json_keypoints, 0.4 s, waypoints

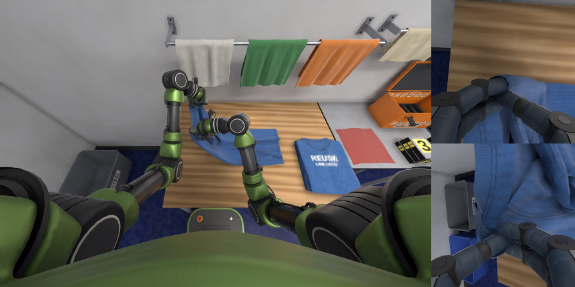R 468 86 1078, 23 49 -84, 5 -87 -49, 0, tips 0 -5 140, 12 5 143, -12 7 144. L 662 90 1079, 38 3 -92, -2 -100 -5, 0, tips 0 2 139, 12 -4 143, -12 -6 144. Base. Head 0 60. Camera 101 0 1644, 50 0 -87, 0 -100 0
{"right": {"points": [439.8, 26.6, 1179.1, 467.1, 94.2, 1083.2, 468.0, 76.8, 1073.3], "thumb": [0.0, -4.6, 139.9], "index": [11.5, 5.3, 143.3], "middle": [-11.5, 6.9, 143.6]}, "left": {"points": [616.7, 86.0, 1189.4, 662.2, 80.2, 1078.0, 662.6, 100.2, 1079.0], "thumb": [0.0, 2.3, 139.5], "index": [11.5, -4.2, 143.2], "middle": [-11.5, -5.8, 144.4]}, "base": [0.0, 0.0, 0.000], "head": [-0.002, 1.049]}

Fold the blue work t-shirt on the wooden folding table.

{"right": {"points": [434.5, 12.2, 1204.1, 465.2, 83.9, 1112.4, 465.8, 67.1, 1101.6], "thumb": [0.0, 15.2, 127.5], "index": [11.5, -12.3, 133.9], "middle": [-11.5, -12.8, 133.4]}, "left": {"points": [611.1, 75.2, 1216.6, 661.4, 70.3, 1107.3, 661.5, 90.2, 1108.2], "thumb": [0.0, -16.0, 127.4], "index": [11.5, 13.6, 133.9], "middle": [-11.5, 15.0, 132.4]}, "base": [-0.1, 0.5, 0.000]}
